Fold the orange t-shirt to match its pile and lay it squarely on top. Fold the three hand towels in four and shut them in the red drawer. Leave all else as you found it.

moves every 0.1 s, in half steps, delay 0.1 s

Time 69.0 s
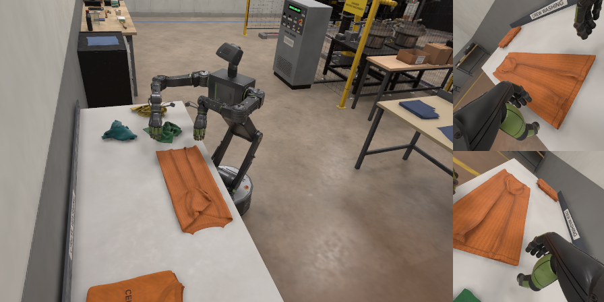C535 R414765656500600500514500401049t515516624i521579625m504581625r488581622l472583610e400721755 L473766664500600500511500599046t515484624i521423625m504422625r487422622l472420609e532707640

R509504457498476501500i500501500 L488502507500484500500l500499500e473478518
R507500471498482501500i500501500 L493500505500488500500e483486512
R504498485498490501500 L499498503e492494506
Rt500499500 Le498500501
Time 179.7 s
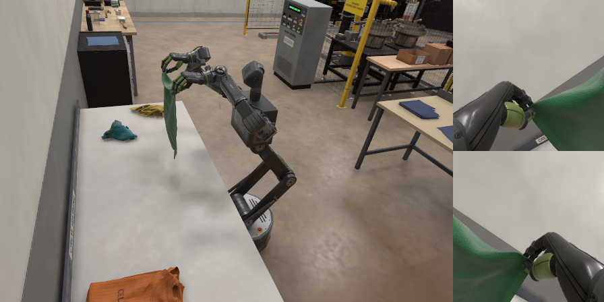C535 R431655644437574478430433475002t516543622i522560626m504560626r488553622l472555609e460681720 L451655587437574478570567525000t519455622i522439626m504443624r488446622l472445609e543668550

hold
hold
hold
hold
R513506505501500497500 L513504505501500497500
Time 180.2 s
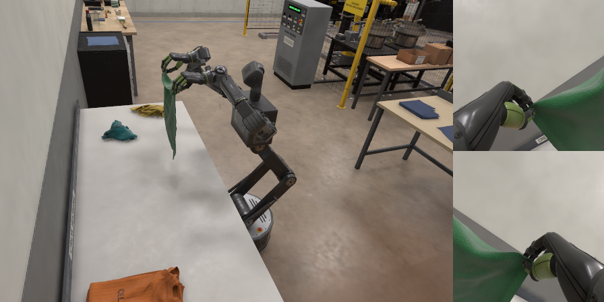C535 R431655644437574478430433475002t516543622i522560626m504560626r488553622l472555609e460681720 L451655587437574478570567525000t519455622i522439626m504443624r488446622l472445609e543668550

R524516509502500495500 L526512508502500495500
R534528513501500493500 L536520513501500493500
R539536518502500490500e503502521 L541526513502500490500
R539542518504500489500e511490535 L541532513504500489500
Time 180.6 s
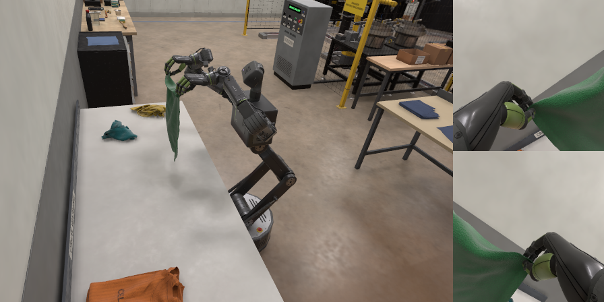C535 R435659646439577478428436474002t516543622i522560626m504560626r488553622l472555609e460682721 L456658588439576478572564526000t519455622i522439626m504443624r488446622l472445609e544668549

R535542515504498489500e516482537 L535534511503500488500
R527544512503498488500e514486533 L528536509503498488500
R519546509503500488500e511492526 L523538507503498488500
R514546507503500488500e505502517 L516542506505500487500
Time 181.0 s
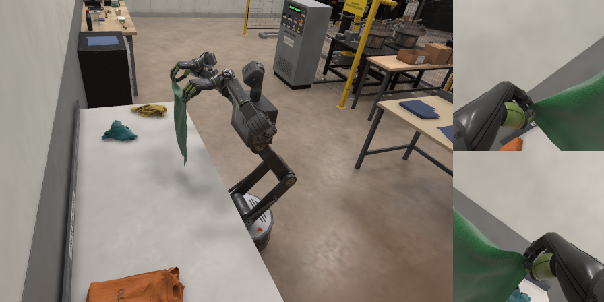C535 R443670649447582480422443472002t516543622i521560626m504560626r488553622l472555609e463679729 L464667591447582480577557528000t519456622i522439626m504443624r488446622l472445609e547669547

R511546504503498488500e504504514 L511542504503500488500
R505548502504500489500e503504516 L505546502504500489500
R500552500504500489500r500499500e499510512 L500548500504500489500
R495552498504500489500e492520506 L495552498504500489500
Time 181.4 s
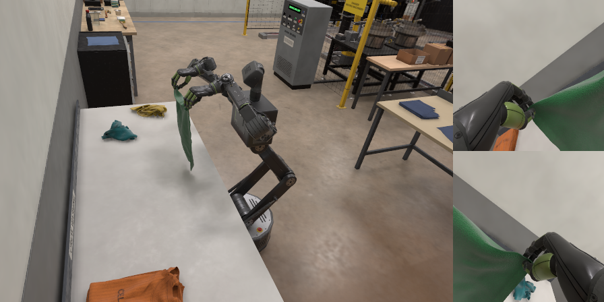C535 R444681650454587483418451470002t516543622i521560626m504560626r488553622l472555609e464680733 L466677592454587483582549530000t519456622i522439626m504443624r488446622l472445609e547672546

R490552498504500489500e490524502 L489552496502500490500
R486548498503500492500e490524502 L488548497503500492500
R485542496502500495500e490522502 L485542496502500495500
R482534493502500495500t501516493l500499500 L480536494502500495500
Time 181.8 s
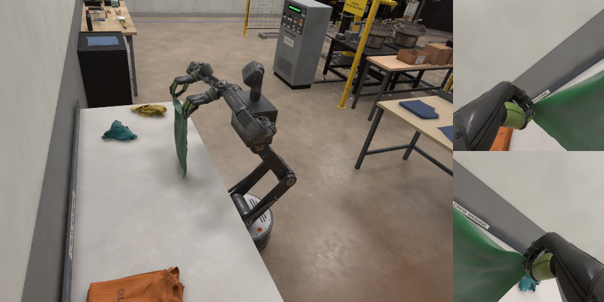C535 R442693649460590485415457469002t516543622i521560626m504560626r488552622l472555609e462684734 L463688591460590485585543531000t519456622i522439626m504443624r488446622l472445609e545675544

R474532490m501492497 L474532492
R467528489501500497500 L467528489501500497500
R461526486501500497500 L459526487501500497500
R457524486501500497500i499485495 L454524485501500497500
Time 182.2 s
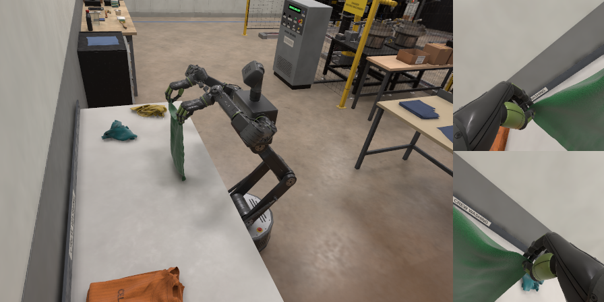C535 R435700647463592486414460469002t516543622i521559626m504560626r488552622l472554609e460689733 L456696588463592486586540532000t519456622i522439626m504443624r488446622l472445609e542679543

R454522485501500497500 L452524484501500497500
R452522484501500497500 L451522482501500497500i499513496e479510507
R449522483501500497500m500492497 L449520483501500497500e479508507
R449520483499500498500t501517493 L448520481e475512509
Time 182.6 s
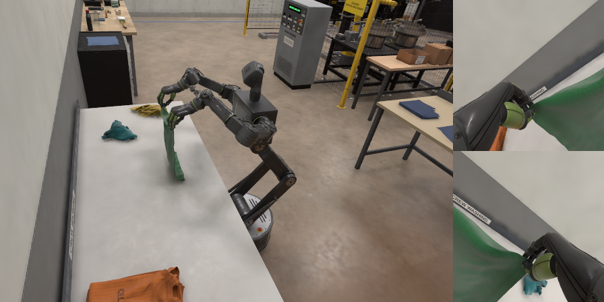C535 R424706643465593488413463468002t517542622i522559626m504559626r488552622l472554609e458693731 L445701584465593487587537532000t519456622i522440626m504443624r488446622l472445609e537682544

R449520483499500498500 L446522482501500497500t498488495m500504499r500501500l500501500
R452524484501500497500i498485494m500492496r500499500l500499500 L449522483
R452522484501500497500 L451522482501500497500t498487495
R456522484 L453522483i499513495
